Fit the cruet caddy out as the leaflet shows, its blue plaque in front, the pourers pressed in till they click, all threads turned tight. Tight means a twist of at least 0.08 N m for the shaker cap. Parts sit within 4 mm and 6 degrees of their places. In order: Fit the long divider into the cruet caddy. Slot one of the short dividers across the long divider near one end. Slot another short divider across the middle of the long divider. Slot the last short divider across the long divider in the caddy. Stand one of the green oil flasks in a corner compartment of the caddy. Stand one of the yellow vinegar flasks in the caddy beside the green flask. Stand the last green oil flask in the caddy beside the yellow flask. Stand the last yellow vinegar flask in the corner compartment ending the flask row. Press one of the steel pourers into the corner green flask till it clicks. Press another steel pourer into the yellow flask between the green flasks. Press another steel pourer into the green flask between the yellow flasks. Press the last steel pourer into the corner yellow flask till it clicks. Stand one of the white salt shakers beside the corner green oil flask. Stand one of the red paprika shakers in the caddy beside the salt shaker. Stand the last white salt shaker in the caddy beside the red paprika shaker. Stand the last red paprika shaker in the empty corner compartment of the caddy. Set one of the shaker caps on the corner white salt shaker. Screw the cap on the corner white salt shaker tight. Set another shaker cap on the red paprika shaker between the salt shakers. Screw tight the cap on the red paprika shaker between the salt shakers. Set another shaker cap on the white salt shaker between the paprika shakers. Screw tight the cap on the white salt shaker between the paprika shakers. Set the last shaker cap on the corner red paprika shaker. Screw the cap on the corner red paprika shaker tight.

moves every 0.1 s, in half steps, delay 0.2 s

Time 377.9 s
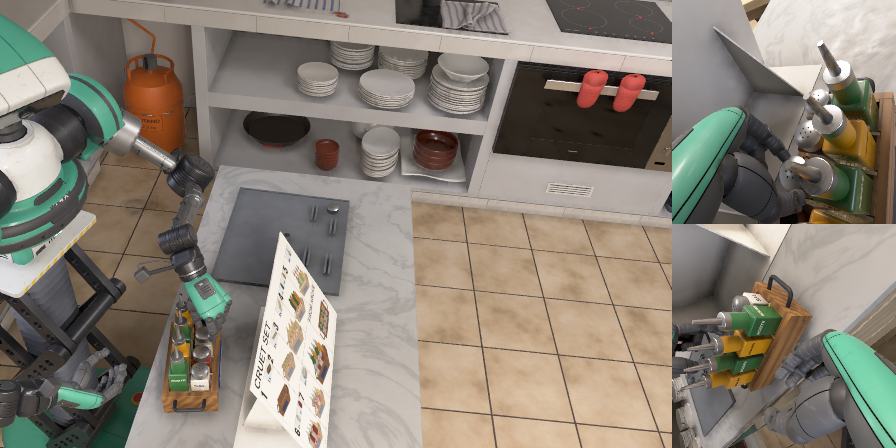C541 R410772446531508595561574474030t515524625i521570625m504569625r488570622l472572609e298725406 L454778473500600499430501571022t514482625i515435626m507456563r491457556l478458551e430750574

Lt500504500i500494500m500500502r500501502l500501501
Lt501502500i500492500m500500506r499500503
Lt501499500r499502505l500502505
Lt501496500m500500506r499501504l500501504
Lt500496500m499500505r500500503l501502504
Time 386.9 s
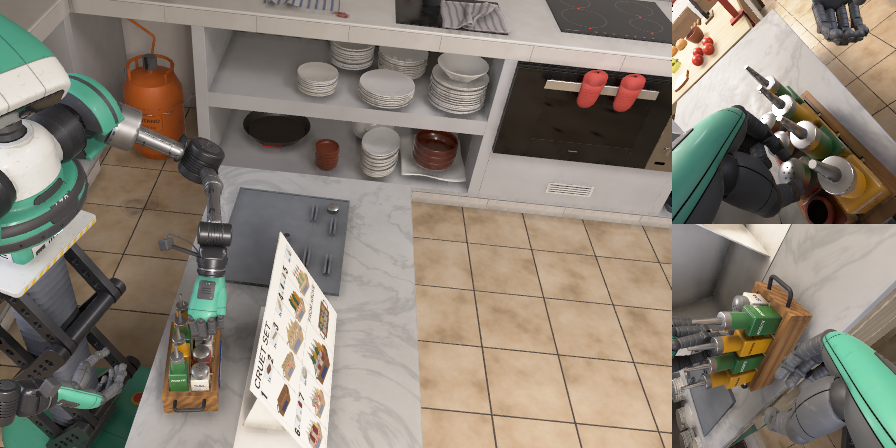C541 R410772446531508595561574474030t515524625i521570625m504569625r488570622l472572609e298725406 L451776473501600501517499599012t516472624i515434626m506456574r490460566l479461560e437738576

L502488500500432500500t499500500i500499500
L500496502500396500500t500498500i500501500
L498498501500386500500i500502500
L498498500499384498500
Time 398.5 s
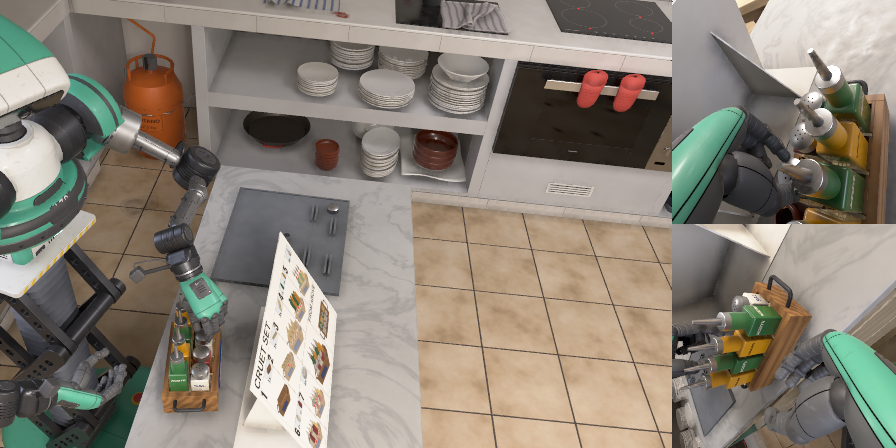C541 R410772446531508595562574474030t515524625i521570625m504569625r488570622l472572609e298725406 L451777472500600500437500578011t515472624i515434626m507456574r490460566l479461560e435743576

L502508500500614502500e520470478
L504508501500600502500t499500500i500502500e513482462
L502508500497562503500t498500500e505496470
L502506500498526501500
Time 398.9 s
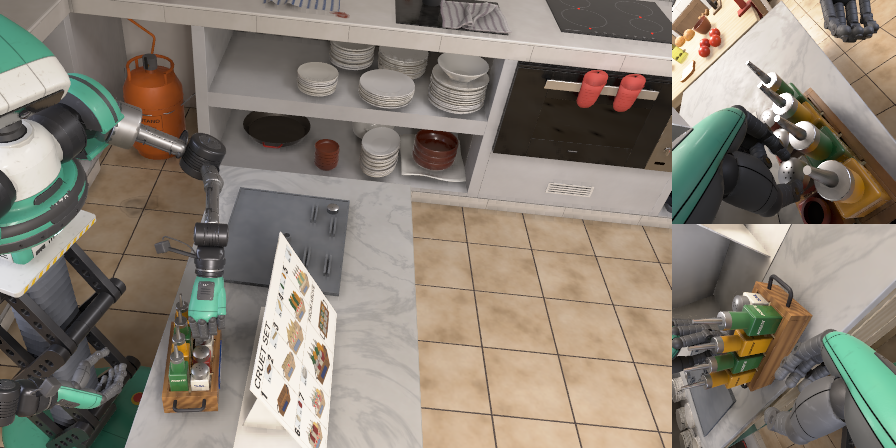C541 R410772446531508595562574474030t515524625i521570625m504569625r488570622l472572609e298725406 L451777472501600501510499599011t516472625i515434626m507456574r490460566l479461560e438736577

hold
hold
L502496499t497500499i500500499
L504486499502492500500t497501499i500499499
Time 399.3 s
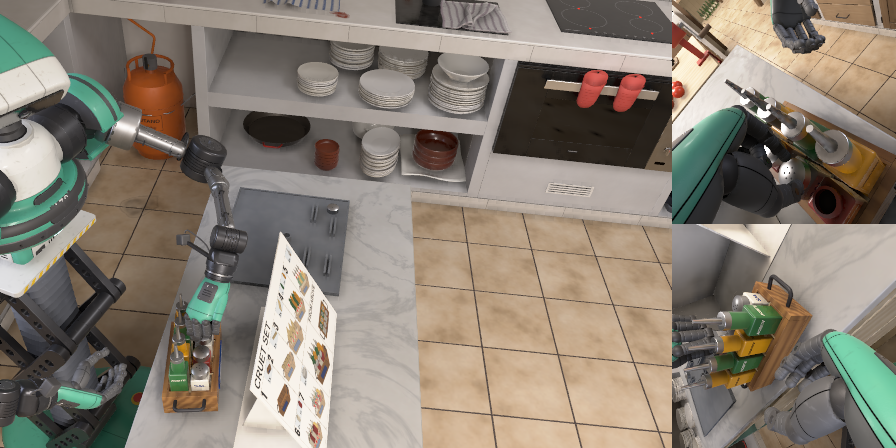C541 R410772446531508595562574474030t515524625i521570625m504569625r488570622l472572609e298725406 L451777473501600500537500593012t516473625i515435626m507456574r490460566l479461560e439735573

L504486499500456500500
L500492500500414500500t500501500i500498500e485522537
L496498501500388500500t501501501e469554527
L498498501499380498500t502499501i500500501
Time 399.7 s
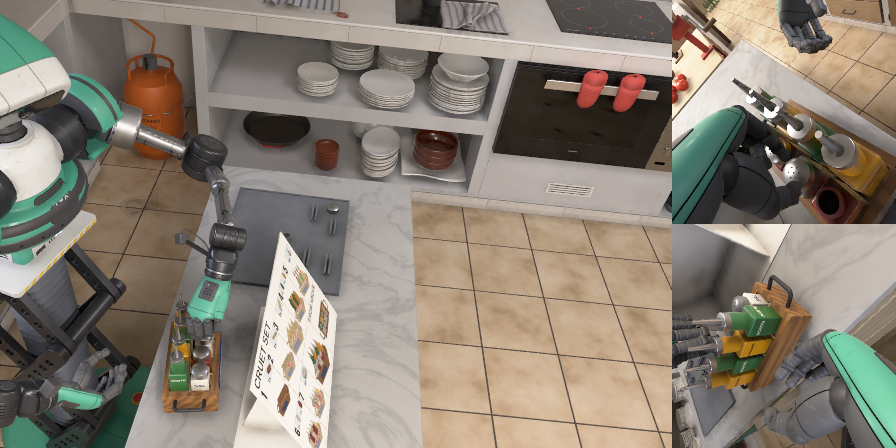C541 R410772445531508595561574474030t515524625i521570625m504569625r488570622l472572609e298725406 L452775472500600501527499596013t513473624i515434625m507456574r490460566l479461560e439734575

L500498500499378498500t501498500i500501500l500500499
L501498496500384498500t501492498i501508498m500500498r500500498l500500498
L501508496500420498500t500498500i500501500m499500500r500500499l501500500
L500518498500468498500t500495499i500504499m500500499l500500499
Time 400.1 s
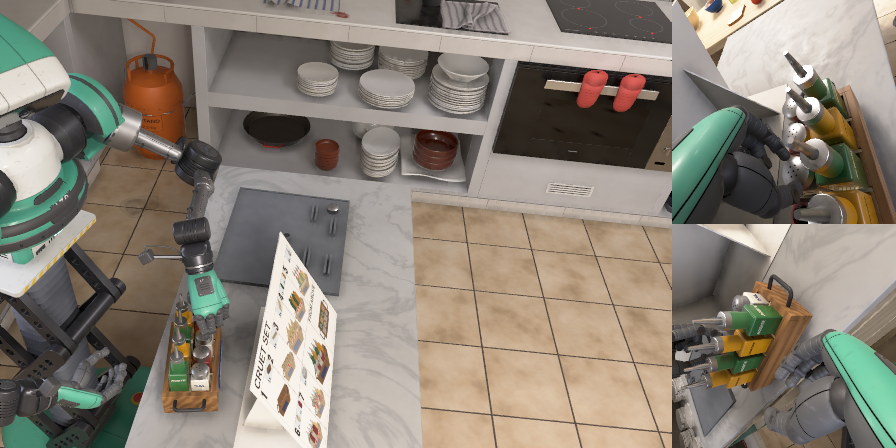C541 R410772446531508595561574474030t515524625i521570625m504569625r488570622l472572609e298725406 L452775473499600500451500587013t515473624i515433625m507456574r490460566l479461560e434743577

L500520502502534499500t501493498i501506498m500500497r500500497l500500497
L499512504502586500500t500503501i499498501m500500501r500500501l500500501
L501512504502614500500
L501512502501618502500t500504501i499497501m500500502r500500502l500500502
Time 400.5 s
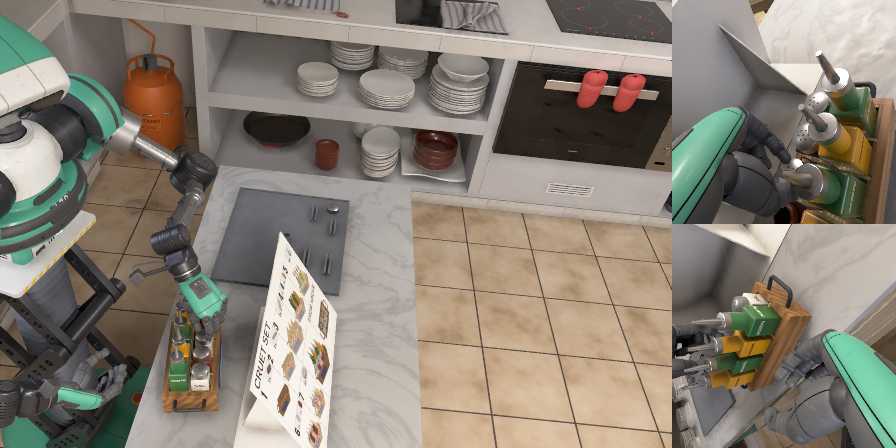C541 R410772446531508595562574474030t515524625i521570625m504569625r488570622l472572609e298725406 L452777472500600500429500571007t514469623i516437624m506456573r490460564l478461558e433746574

L502510500500618502500t500503501
L502510500500616502500
L500508500498586501500i500499501
L500506500498544501500t497501500
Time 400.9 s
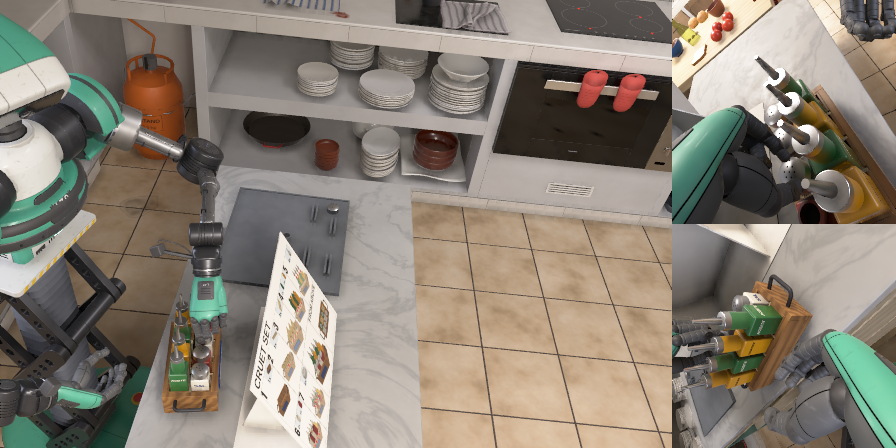C541 R410772446531508595561574474030t515524625i521570625m504569625r488570622l472572609e298725406 L452777472501600501499499600011t516472624i515435625m506457574r490460566l478461559e436740577

Lt496500500
Lt495500500i500502500
Li500502499
L504502499t494501500i500501499
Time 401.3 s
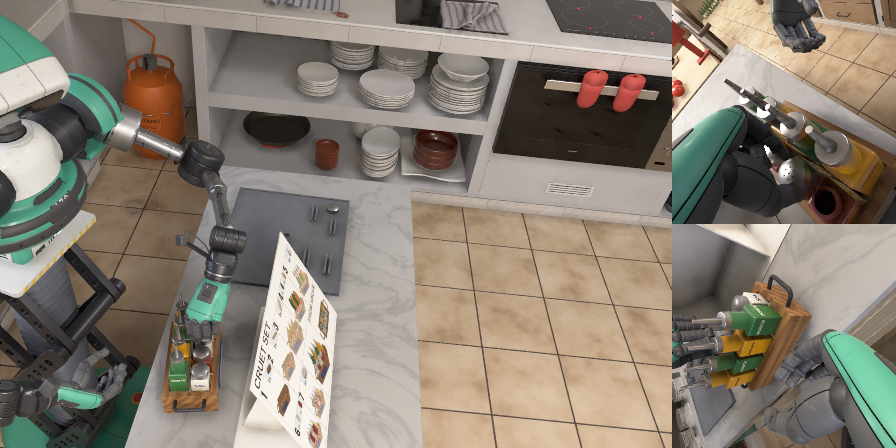C541 R410772446531508595562574474030t515524625i521570625m504569625r488570622l472572609e298725406 L451777472501600500537500593014t518474625i515432626m506456574r490460566l478461559e438738573

L504492499t494501499
L506486499500488500500t494501499
L504486501500448500500t498500499
L501494502500408500500t502499500
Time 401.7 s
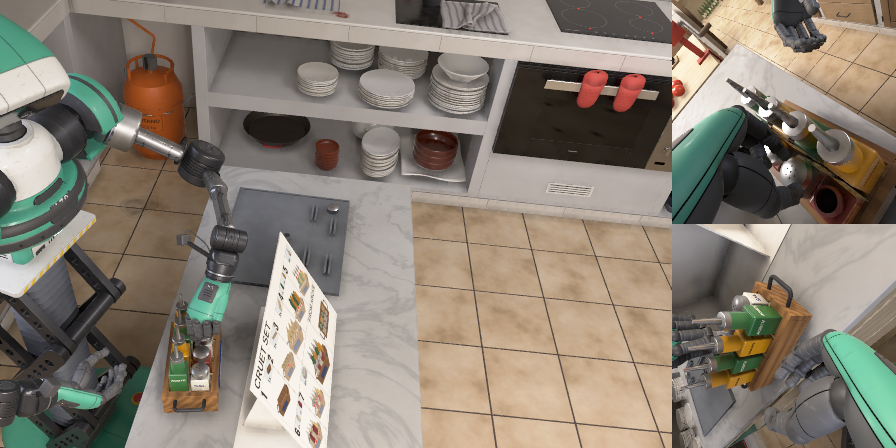C541 R410772446531508595561574474030t515524625i521570625m504569625r488570622l472572609e298725406 L452776472501600500536500593014t513475625i515433625m506456574r490460566l478461559e438738573

L498498501500388500500t503499500i500499500
L496498499498384500500t503497500i500501500
L499498498499382498500i501504499
L499500498500388498500t501493498i501508498m500500498r500499498l501500498
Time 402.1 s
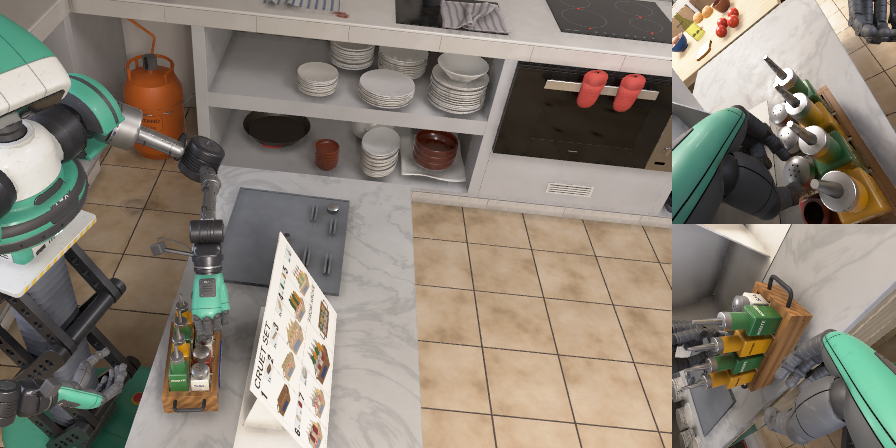C541 R410772446531508595561574474030t515524625i521570625m504569625r488570622l472572609e298725406 L452775473500600501476499597014t514474624i515433625m506456574r490460566l478461559e437739578

L500508498500424498500t500499500i500501500m499500500r500499500l501500500
L500520498t500496499i500503499m500500499r500500499l501500500
L500528500t501494499i501506499m500500497r500500497l500500498
L500526502t500502501i499497501m500500501r500500501l500500501
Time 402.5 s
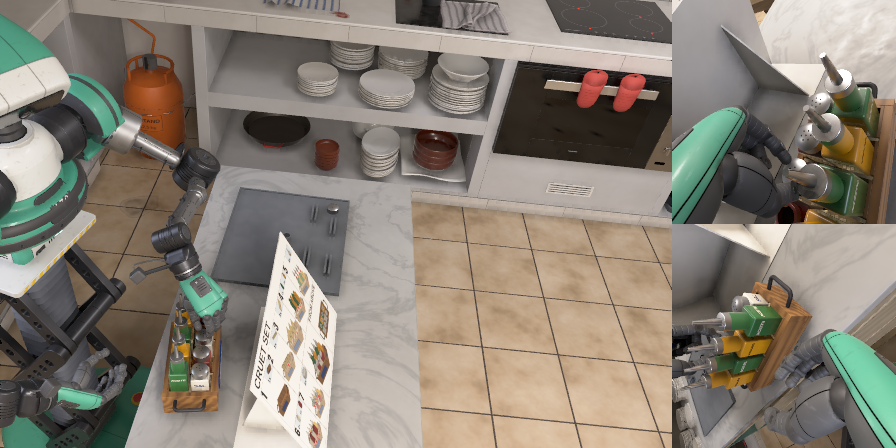C541 R410772445531508595561574474030t515524625i521570625m504569625r488570622l472572609e298725406 L452776472500600500424500565007t515470623i516438625m506457573r490459565l479461559e434744573

L500528502502500500500t501500500i500499500l500500501
Lt501497500i500503499m500500499r499500500l500500499
L501524502t501498500i500503500r500500497
Lt501495499i500505499m500500497
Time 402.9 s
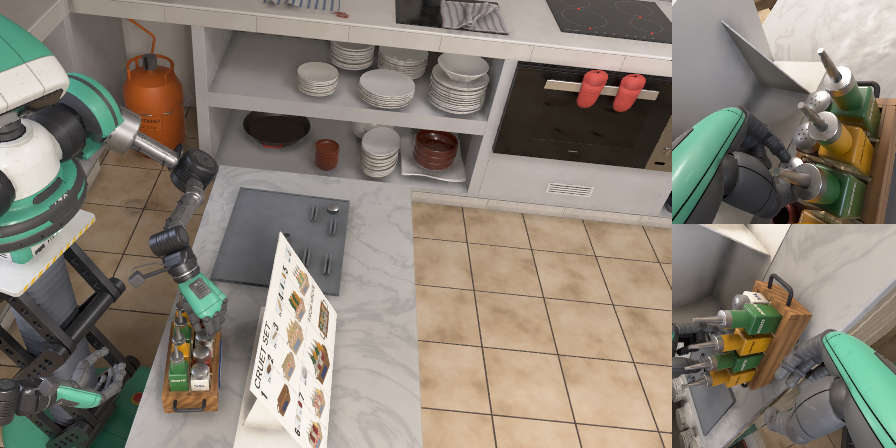C541 R409772446531508595562574474030t515524625i521570625m504569625r488570622l472572609e298725406 L452777472501600499423501564009t514471623i515437625m506457574r490460566l479461559e433745573

Lm500500497r500500497l501500498
L501524502502508500500i501504499m500500497r500500497l501499498
L501524502504524501500m500500497l500499498
L501524502503536503500t501495500m500500498r500499498l500499498
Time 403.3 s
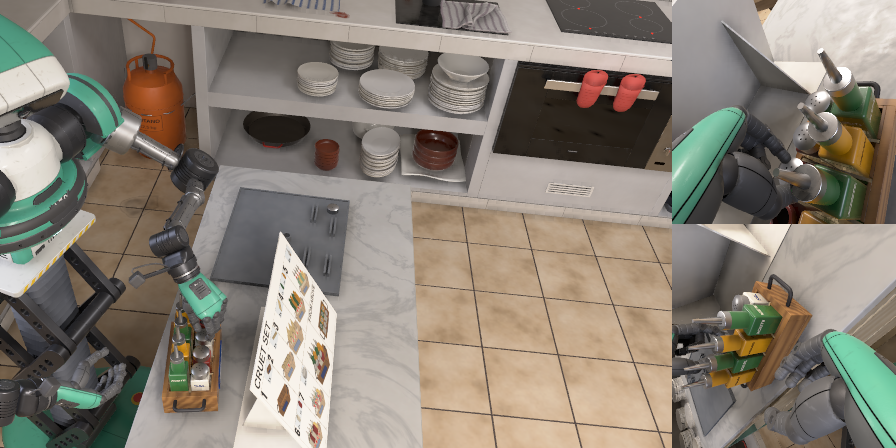C541 R409772446531508595562574474030t515524625i521570625m504569625r488570622l472572609e298725406 L452777472501600499423501564009t514471623i515437625m506456569r490460562l479461556e433745573

L503524503501540502500
L503524503501542502500
L503524505502542500500
L503524503502536500500
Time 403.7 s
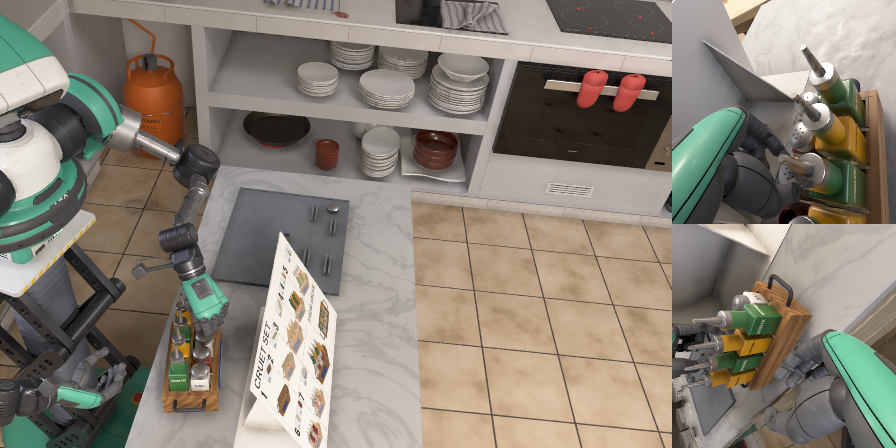C541 R409772446531508595562574474030t515524625i521570625m504569625r488570622l472572609e298725406 L452777472501600499440501580009t517471623i515437625m506456567r490459559l479459554e434744576

L503524503501526502500
L503524503501520502500
L503526503502516500500
L503526503502516500500t497495499e503496505
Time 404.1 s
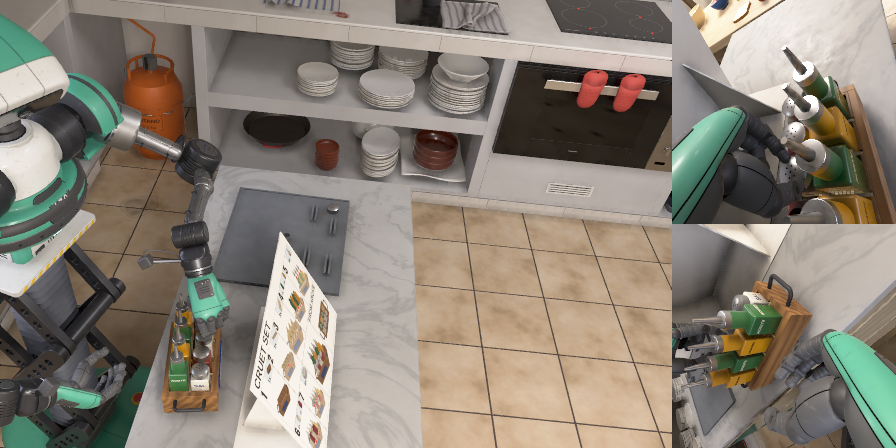C541 R409772446531508595562574474030t515524625i521570625m504569625r488570622l472572609e298725406 L452777472500600499458501591009t519471624i515437625m506456567r490459559l479459554e435741578

L503524503502514500500
L503524503502514500500m500500499
L503524503502514500500
L504502499500496500500
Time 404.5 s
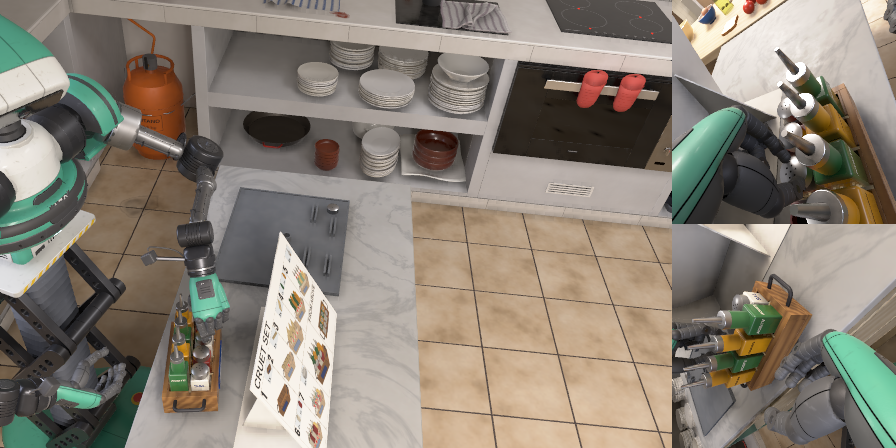C541 R409772446531508595562574474030t515524625i521570625m504569625r488570622l472572609e298725406 L452777472501600499467501594009t520471624i515437625m506456567r490459559l479459554e436740579

hold
hold
hold
L502506500t498494499
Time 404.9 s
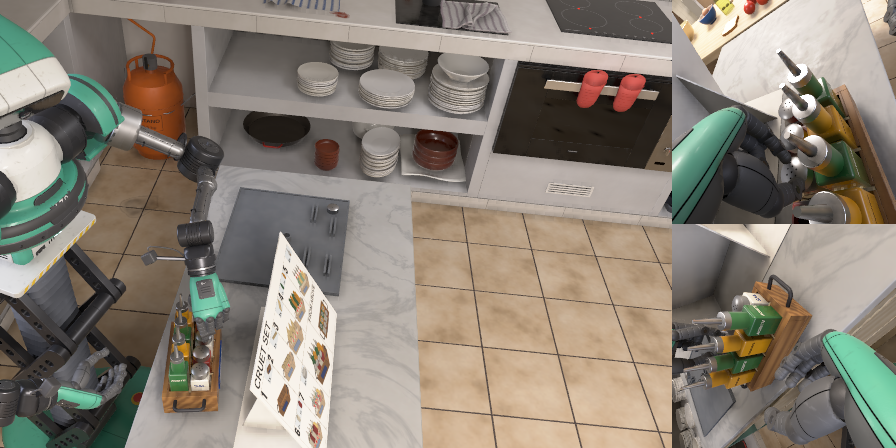C541 R410772446531508595561574474030t515524625i521570625m504569625r488570622l472572609e298725406 L452777472501600499466501594009t519471624i516438624m507456566r490459559l479459554e436740579

L502502500t499497500i500502500
L502496500t500499500i500501500
L502488500t500501500i500499500
L502482500t500502500i500498500
L500482500t500503500i500497500m500500501r500500501l500500501
